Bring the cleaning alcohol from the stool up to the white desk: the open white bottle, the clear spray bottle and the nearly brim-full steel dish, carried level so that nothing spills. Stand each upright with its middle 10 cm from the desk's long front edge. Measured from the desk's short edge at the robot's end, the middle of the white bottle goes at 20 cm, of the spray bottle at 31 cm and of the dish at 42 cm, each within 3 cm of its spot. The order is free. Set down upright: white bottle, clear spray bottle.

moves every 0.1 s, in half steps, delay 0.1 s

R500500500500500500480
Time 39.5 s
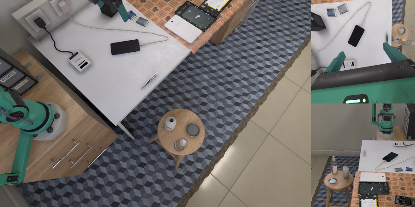C570 R460612375517597516579496439110

R505506493500502500500
R513514482500506500500
R527532462500512500500
R543550440500518500500
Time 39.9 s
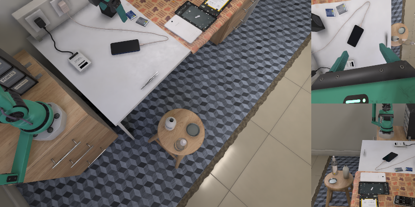C570 R462614373518597516578496437090

R557566421500522500500
R566574407500526500500
R570578403501528497500
R571580400503530496500
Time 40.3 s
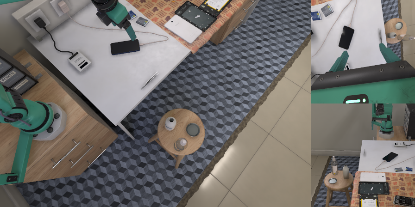C570 R472625360520597513569496427090

R572582402503530494500
R574582401504530491500
R574582401505530488500
R575582400507530487500
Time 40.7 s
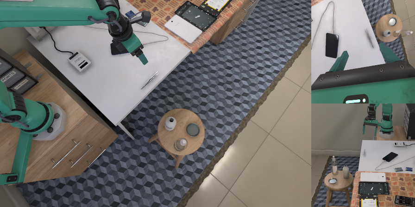C570 R483638344526596512555495417090

R576582402506528485500
R576584402505528484500
R575584403507526483500
R573586404506526481500
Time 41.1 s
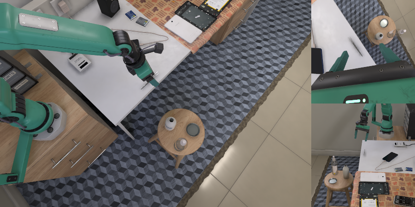C570 R496652329535593510541495409090

R572588406504526482500
R570590407504524482500
R568596411505522484500
R562602416503520485500
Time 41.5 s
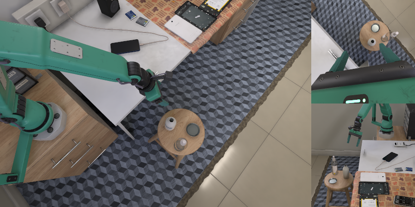C570 R507666315545589507527494404090

R551612427501518486500
R538622441501514486500
R521632459500508488500
R503638480500504491500
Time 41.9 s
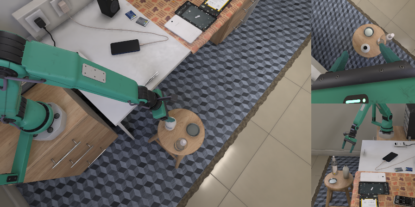C570 R514685304552585504518493402090

R489638497499500494500
R484634509500498496500
R488616511
R496590509
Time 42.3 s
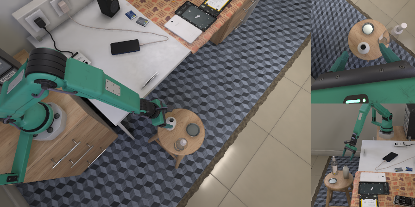C570 R513707304554584504519493402090

R501556506
R502528504
hold
hold
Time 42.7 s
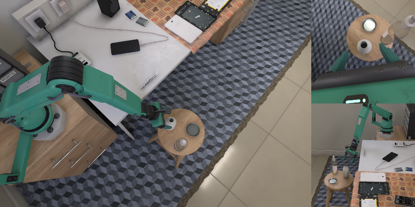C570 R513714305555584505519493402090

R500502500
hold
R500504500
R504514498
R508530498
R518560495
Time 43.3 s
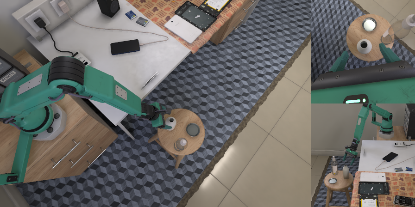C570 R513716305554584504519493402090

R526586497
R530602497
R531602499
R527582499
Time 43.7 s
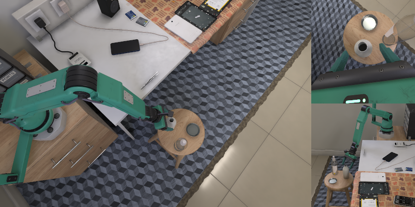C570 R517729305554584504519493402090

R519558501
R512532500
hold
hold
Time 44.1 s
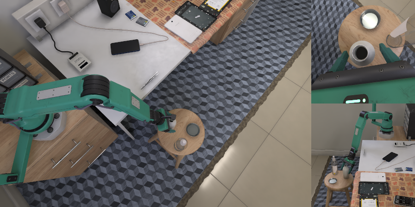C570 R520738305554584504519493402090

R500500500500500500464
hold
hold
hold
